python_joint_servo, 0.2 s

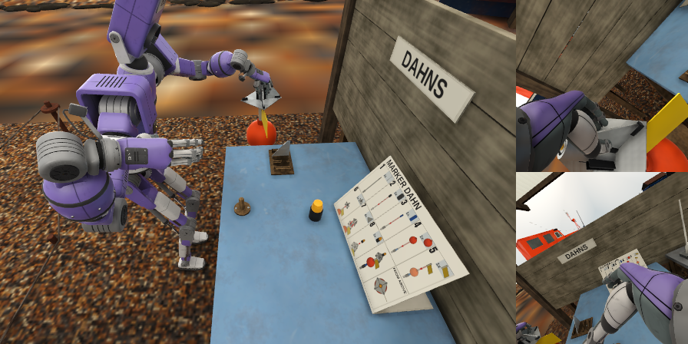R joints 14 55 80 115 112 -104 57, 263 -402 1290, 27 84 -47, 95 -31 0, 96, tips 15 -12 123, 21 106 124, 4 106 125, -13 107 122. L joints 50 55 -23 116 31 -88 28, 508 346 1018, 3 28 -96, -100 -5 -5, 24, tips 15 -27 124, 24 -66 125, 5 -66 125, -10 -41 63. Torso joints 482. Base. Camera 443 -885 1658, 2 71 -71, 100 -4 -2
right.servo_j([0.250, 0.968, 1.399, 2.006, 1.958, -1.823, 0.989])
right.gripper.move(0.096)
right.move_thumb(0.015, -0.012, 0.123)
right.move_index(0.021, 0.106, 0.124)
right.move_middle(0.004, 0.106, 0.125)
right.move_ring(-0.013, 0.107, 0.122)
left.servo_j([0.868, 0.958, -0.396, 2.021, 0.542, -1.539, 0.493])
left.gripper.move(0.024)
left.move_thumb(0.015, -0.027, 0.124)
left.move_index(0.024, -0.066, 0.125)
left.move_middle(0.005, -0.066, 0.125)
left.move_ring(-0.010, -0.041, 0.063)
torso.move(0.482)
base.move(0.000, 0.000, 0.000)

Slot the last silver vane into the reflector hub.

left.servo_j([0.873, 0.958, -0.395, 2.023, 0.545, -1.545, 0.493])
left.move_thumb(0.014, -0.027, 0.124)
left.move_middle(0.006, -0.067, 0.125)
left.move_ring(-0.010, -0.041, 0.066)
